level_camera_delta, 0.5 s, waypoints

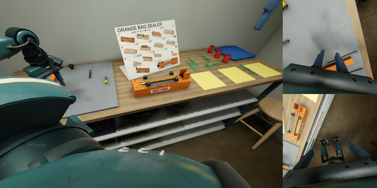R 270 48 198, 0 100 0, 82 0 -57, 110. L -390 335 377, 0 100 0, -42 0 -91, 35. Base. Head 34 46. Camera 432, 0 72 70, 100 0 0

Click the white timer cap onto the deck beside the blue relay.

R500500500 L343532466500492500500 B500500500
